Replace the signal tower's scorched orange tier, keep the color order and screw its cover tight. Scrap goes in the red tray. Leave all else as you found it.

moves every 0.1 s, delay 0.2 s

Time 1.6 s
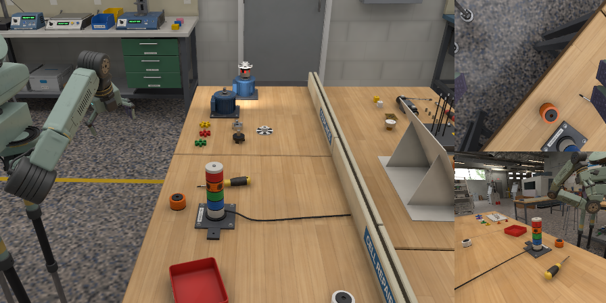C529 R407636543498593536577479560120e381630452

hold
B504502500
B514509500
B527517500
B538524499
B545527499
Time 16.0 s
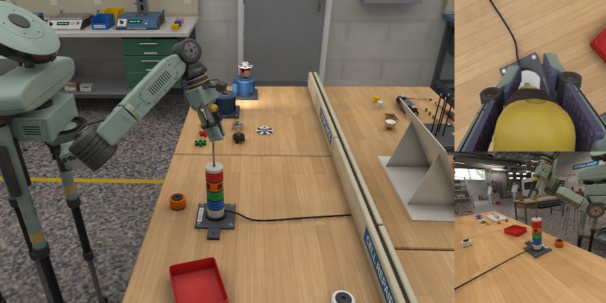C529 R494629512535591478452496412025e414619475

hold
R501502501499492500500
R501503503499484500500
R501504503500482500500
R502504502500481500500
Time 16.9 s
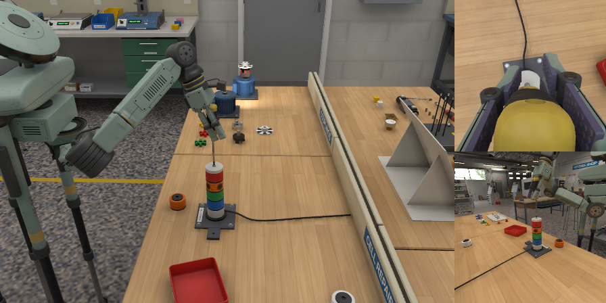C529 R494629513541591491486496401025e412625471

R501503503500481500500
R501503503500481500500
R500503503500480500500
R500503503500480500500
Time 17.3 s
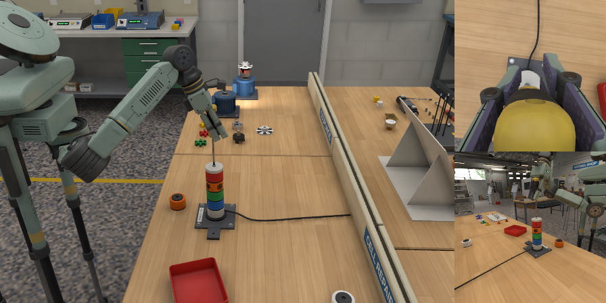C529 R494629514542591502514496401025e411627469

R500503503500480500500e497504497
R500503503500480500500e495500497
R499503502500481500500
R499503502500481500500
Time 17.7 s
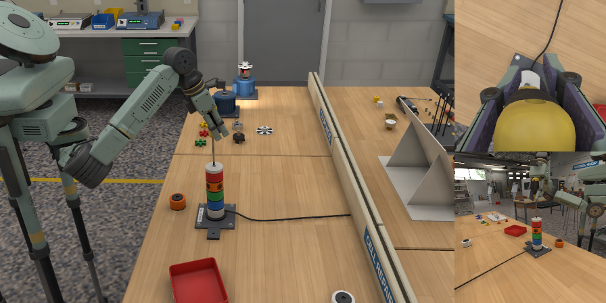C529 R494629516539591514542496410025e410629468

R499503502500481500500e505507500
R499503502500481500500e500500500
R499503502500481500500
R499503502500481500500e505503502
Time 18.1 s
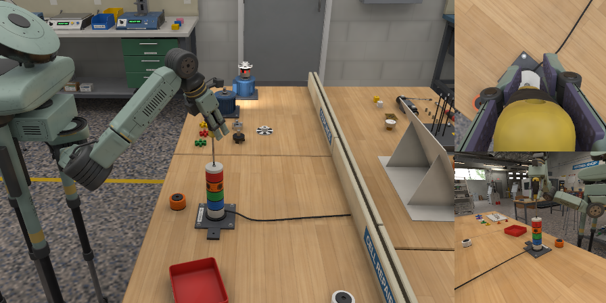C529 R493629517534591525566496425025e411630468

R499503502500480500500e501497502
R498503502500480500500
R498503502500481500500
R498503501500481500500e508501504
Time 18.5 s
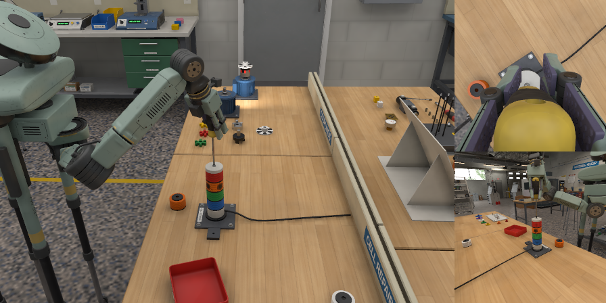C529 R493629518525591533585496447025e413630469

R498503501500480500500e503495504
R498503501500481500500
R498503501500481500500e508499506
R498503501500480500500e506496506
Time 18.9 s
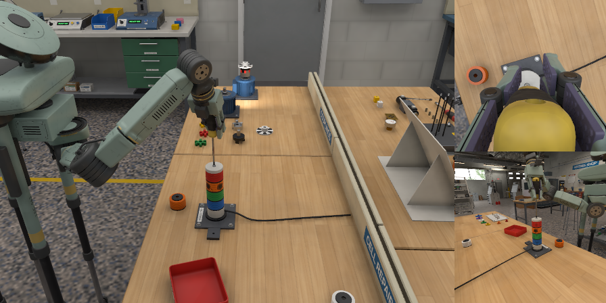C529 R491629518515591539596496473025e416629471

R498503500500481500500e504494506
R498503500500481500500
R498503500500481500500e510499508
R498503500500482500500e505494507
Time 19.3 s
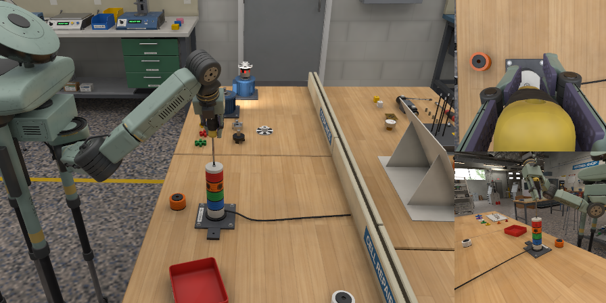C529 R490629518503591542600496501025e419627474

R499503500500489500500
R500503500500496500500
hold
hold
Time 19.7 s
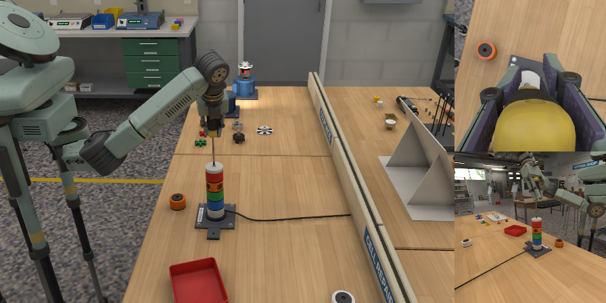C529 R489629518495591541598496521025e420625476

R500491500e496486505
R500480501e494474511
R498478509498505502500e495474514
R497484517496510504500
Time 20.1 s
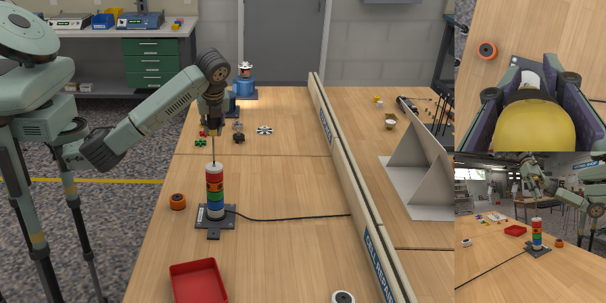C529 R490625518494591542598496521025e419620479

R496496521495514505500
R495505524495516506500
R495510524495517506500
R496512523495517506500e501501500
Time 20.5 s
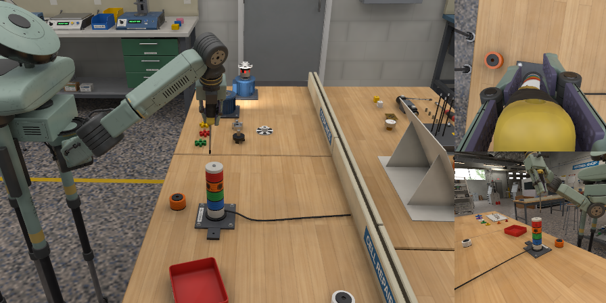C529 R488622527495593536600505502025e417613482

R497515520495517505500e502503499
R497517518494518505500e503504499
R497519517494518505500e504506498
R497520516495517504500e502504498
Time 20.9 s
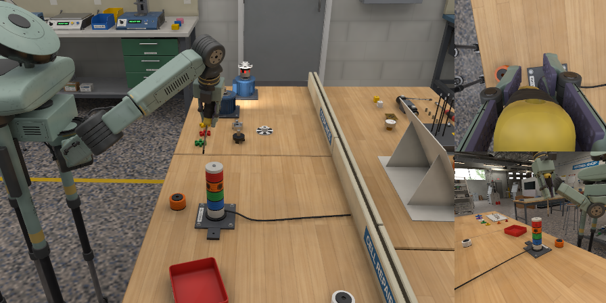C529 R486629536496596529596512475025e418613482

R497521514495517504500e504507498
R497521512495518504500e504508498
R498523513495518503500e504506499
R498524512495518503500e506509499
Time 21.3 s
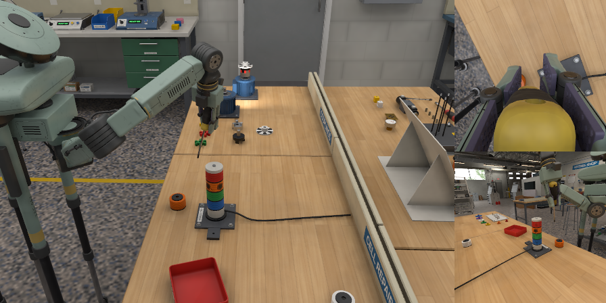C529 R485638543497597522585515449025e420616482

R498524511495518503500e505507500
R498525511495518503500e506508500
R498525511495518502500e508509500
R498526511495518501500e505505501
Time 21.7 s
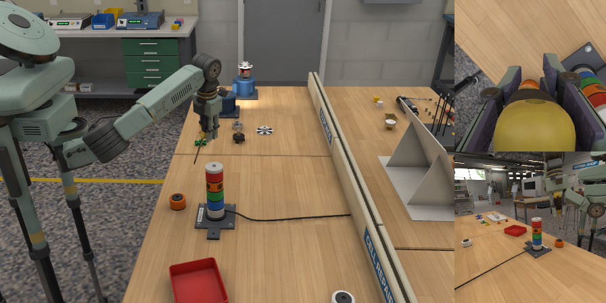C529 R484649548498599515567513427025e422619482

R498526510495519501500e505504502
R498525510496518501500e509510502
R498525510496518501500e509508503
R498525510495518501500e507502506
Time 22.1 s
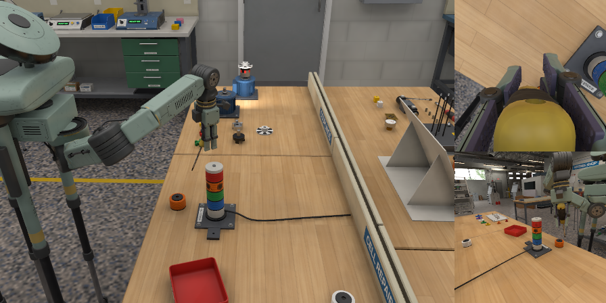C529 R483661552499600509544508411025e425623482

R498526511495518500500e511508506
R498528510496518500500e512513504
R498528507497513500500
R499527504498507500508
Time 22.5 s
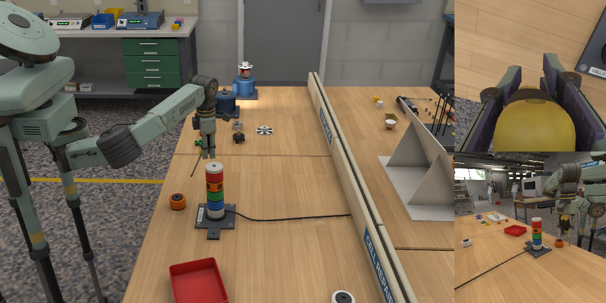C529 R483673557500600502518502402025e430626484

R499521502
R501516501
R505511500
R510508501
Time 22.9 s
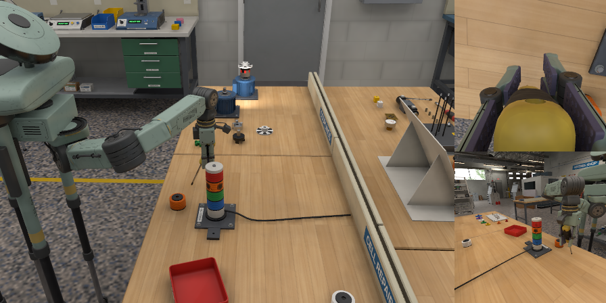C529 R483683558500600500512500401026e431629484

R514508502
R517510502
R518511502
R518511502
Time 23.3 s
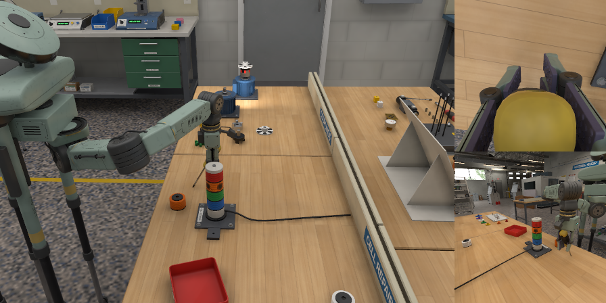C529 R488686559499600500512500401026e435631487

R517512502
R517514502
R517515502
R515514502
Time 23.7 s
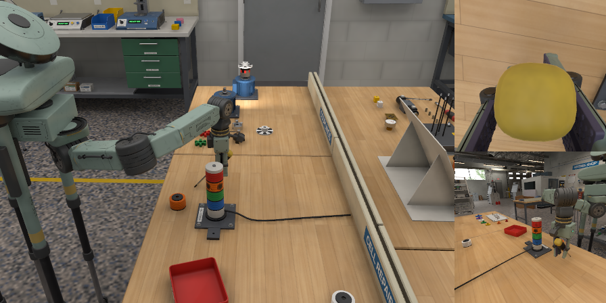C529 R496692560499600500512500401026e439635490

R514514502
R512514501
R510513501
R508512501
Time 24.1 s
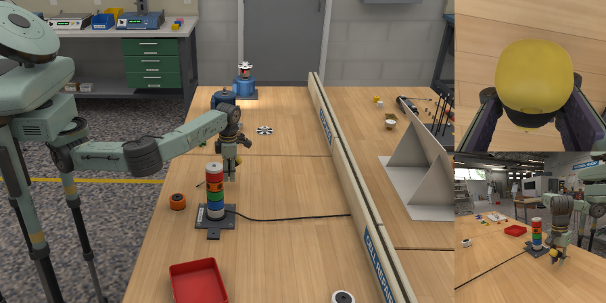C529 R502698560499600500512500401026e442638493

R506510501
R505508500
R504505500
R503504501
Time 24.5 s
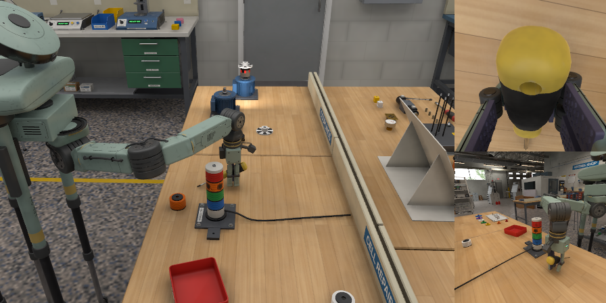C529 R505703561500600500512500401026e444641494

hold
R500501500
hold
hold
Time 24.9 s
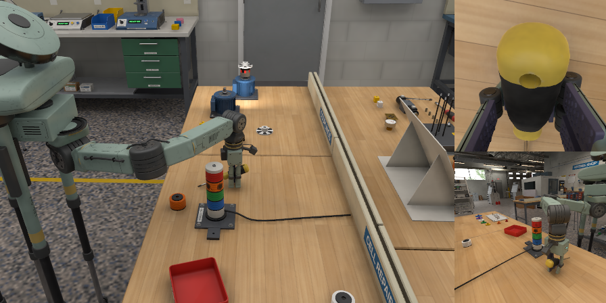C529 R506704561500600500512500401026e444642495

R500500500500500500510
R500500500500500500504
hold
hold
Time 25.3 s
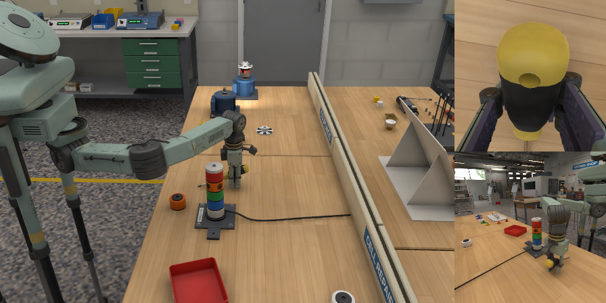C529 R506704561500600500512500401031e444642495

hold
hold
R500500500500500500503
hold
hold
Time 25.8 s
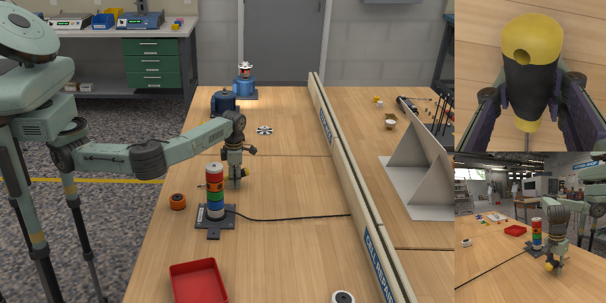C529 R506704561500600500512500401032e444642495

hold
hold
hold
hold
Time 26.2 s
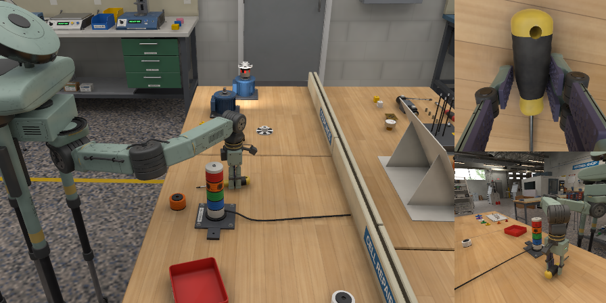C529 R506704561500600500512500401035e444642495

R500500500500500500515
hold
hold
hold
hold
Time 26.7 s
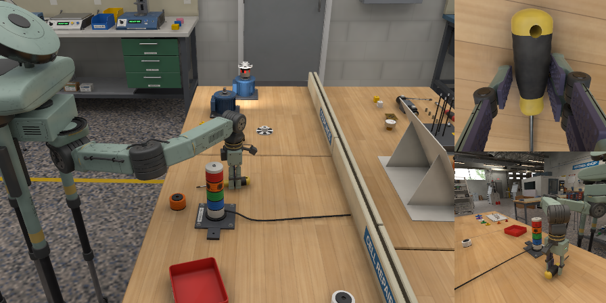C529 R506704561500600500512500401044e444642495

hold
R500492500500500500495
R500477500
R499462497500503500500
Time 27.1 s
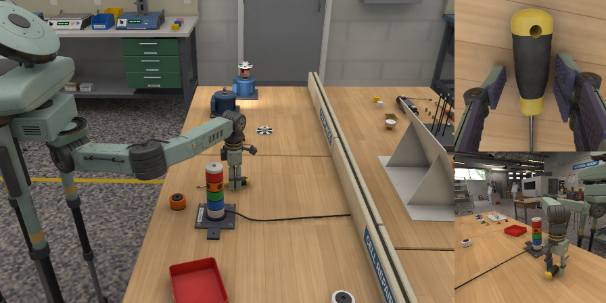C529 R506704561500600500512500401050e444641495

R497453492500508500500
R496451486500513500500
R494451481500517500500
R493454479500518500479
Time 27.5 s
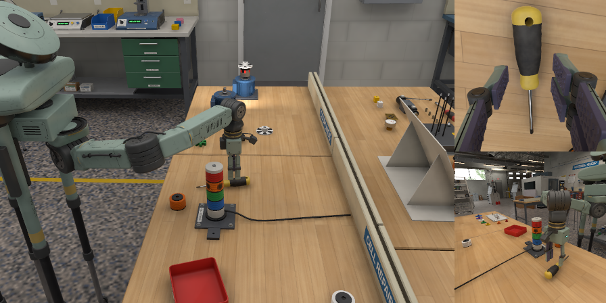C529 R505687558500600500504500400045e440631494

R493454478500519500500
R493453478500520501500
R492456478500519501500
R492459476500519500500e485484495
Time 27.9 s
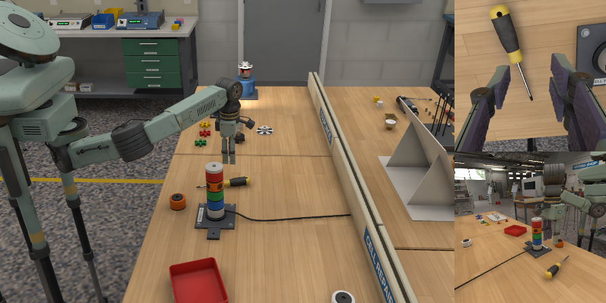C529 R502666549501600500475500403034e433621492

R491464474499519500500e490495493
R491471471499519501500e489497491
R490478467500519501500
R487488462500520500500
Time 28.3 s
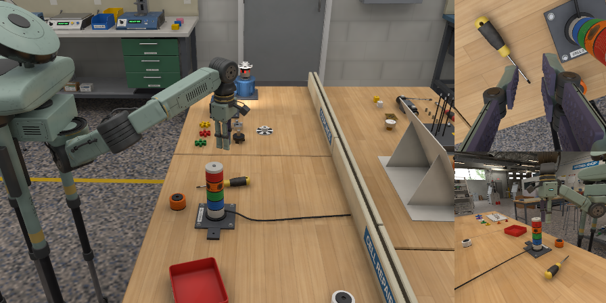C529 R498649538501600500449500414024e427616489

R485499457500520500500
R487511459500517501500
R490521468500512501500
R494523481499507500500
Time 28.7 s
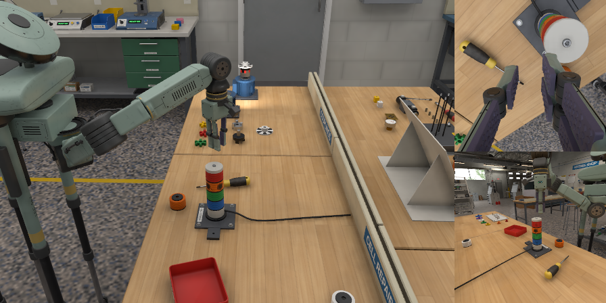C529 R492645521501600500426501433024e416615480

R497520492499503500500
R500513499
R501506501
hold
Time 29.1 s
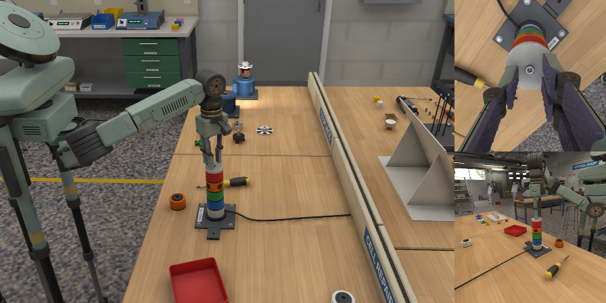C529 R490654514500600500420500440024e412618475

hold
R500500500500500500494
R501499500500503500500
R501499500500517500500
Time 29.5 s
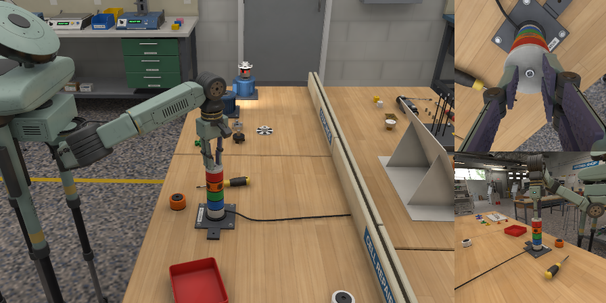C529 R490654514500600500420500440023e412618475

R500499500500533500500e501502499
R500500500500541500500
R500501500500539500500e500502499
R500501500500524500500e502507497
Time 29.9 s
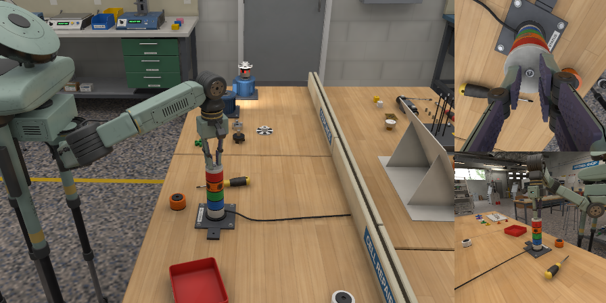C529 R490654514500600500402500478018e412617475

R500502500500508500500
R500502500500501500500e502506498
hold
hold
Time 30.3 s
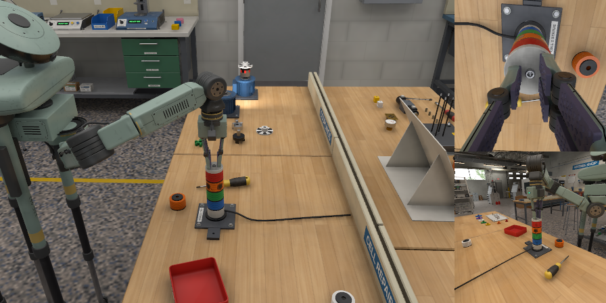C529 R490654514500600500400500500018e413620474

R500502500500500500491
R500502500500500500491
R500502500500499500491
R501501500500499500486
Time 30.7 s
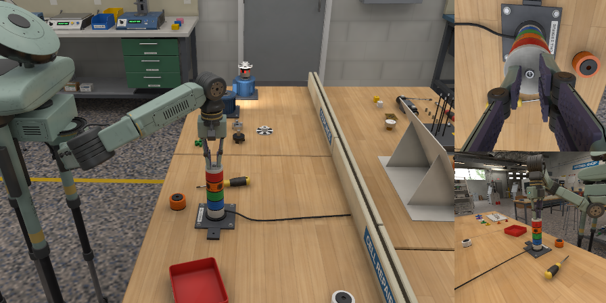C529 R490655514500600500400500500013e413620474

R499501500
hold
hold
hold
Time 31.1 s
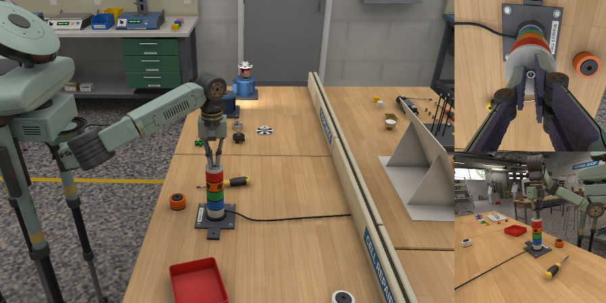C529 R490655514500600500400500499008e413620474

R499501500500496501500
R499501500500478501500
R499501500500459500500
R499501500500450500500
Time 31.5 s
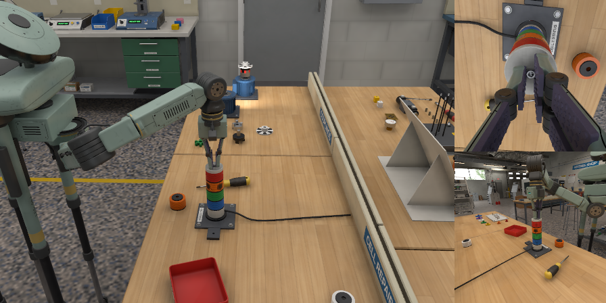C529 R490655514500600500401500486008e414621474

R499501500500449501500
R499501500500449501500
R499501500500447500500e501503499
R499501500500448500500
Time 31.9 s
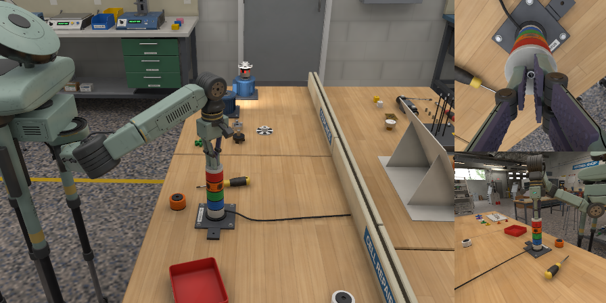C529 R490655514500600500438500422007e417627473

R499501500500448500500e500501499
R500501499500448501500e500499500
R500501499500447501500e501501500
R500501500500448500500e498498500
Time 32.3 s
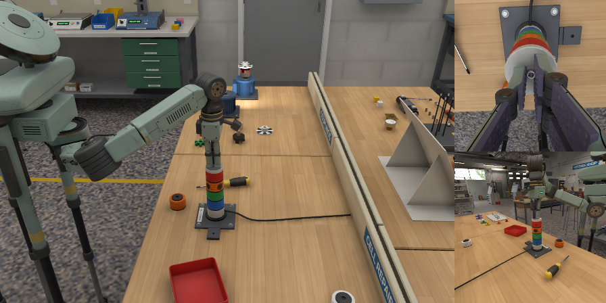C529 R490655514500600500510500401007e417627473

R500501500500450500500
R500501500500449500500e500501500
R500501500500449500500e499499500
R501501500500450500500e501501500
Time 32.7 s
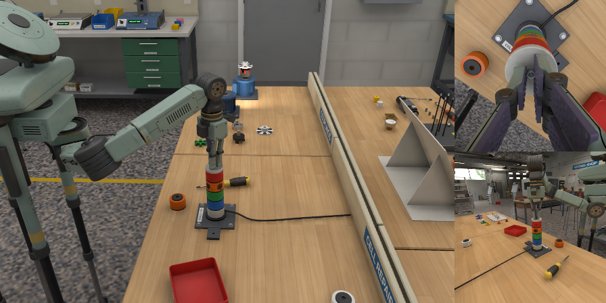C529 R490655514500600500578500437007e417627473

R501501500500448500500e499499500
R501501500500449500500
R501501500500449500500e501501500
R501501501500449500500e499498500
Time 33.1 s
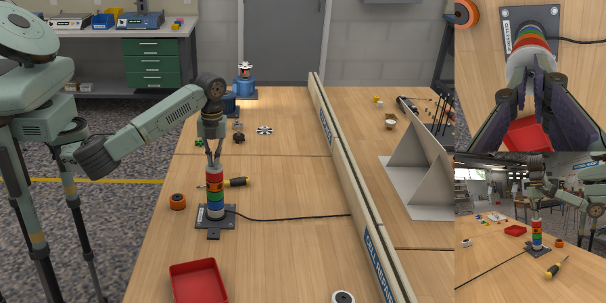C529 R490655514500600500600500509007e417627473

R501501501500450500500e501500500
R501501501500448500500e499498500
R500501501500447500500
R500501501500449500500e501501500
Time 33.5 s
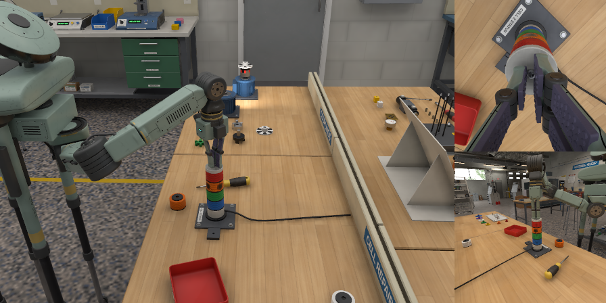C529 R490655514500600500565500576007e416626473

R500501501500448501500e500499501
R500501501500449501500
R500501501500451500512
R500501501501471500500
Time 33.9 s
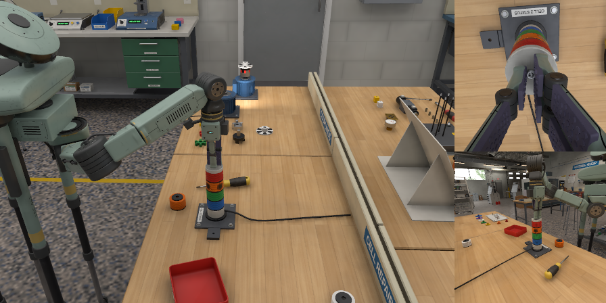C529 R490655514500600500492500600007e417628473

R499501501500489501500
hold
R500501500500500500500
hold
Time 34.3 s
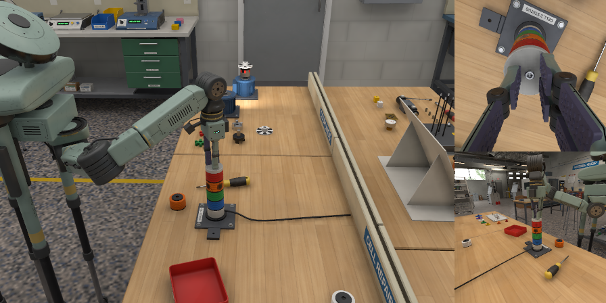C529 R490654514500600500466500594019e419630473

hold
R501500500
R501499500500504500500
R500499500500523500500
R500499500500544500500e493486502
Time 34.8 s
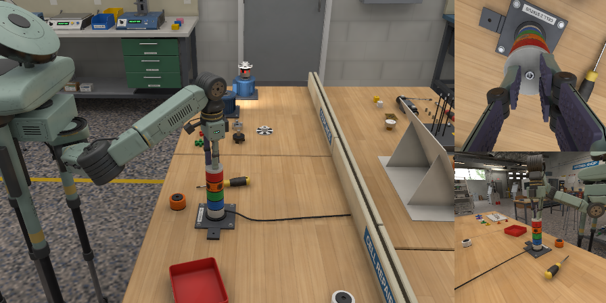C529 R490654514500600500467500594019e419630473

R500499500500553500500
R500500500500554500500
R500500500500555500500
R500500500500556500500
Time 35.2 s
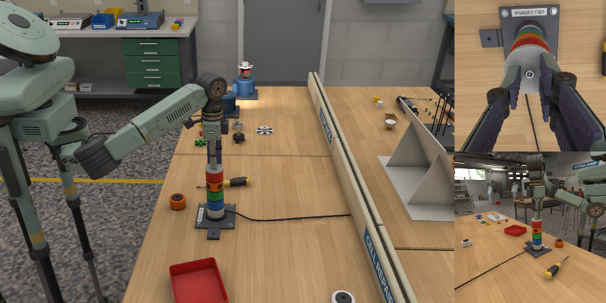C529 R490654514500600500529500596019e415624474

R500500500500555500500
R500500500500555500500e495492502
R500499500500554499500
R500500499500555500500e499500499
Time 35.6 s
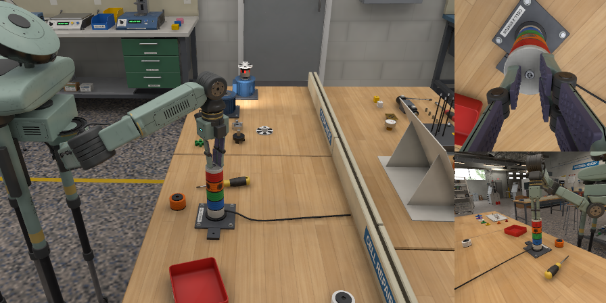C529 R490654514500600500591500542019e413618475

R500500500500554500500e501501499
R501501500500554500500e501503499
R500500500500554500500e499499500
R500500500500555500500e500502499
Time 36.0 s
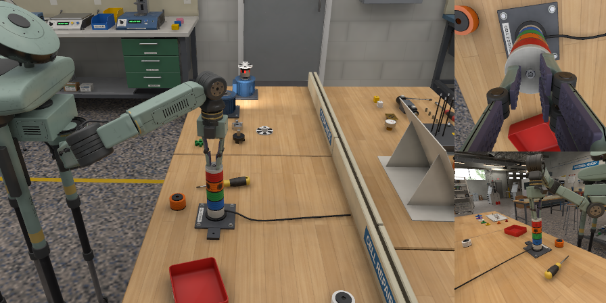C529 R490654514500600500593500463019e413618475

R500500500500554500500
R500500500500555500500e500501500
R499499500500555500500e500500500
R500500501500554500500e501502499
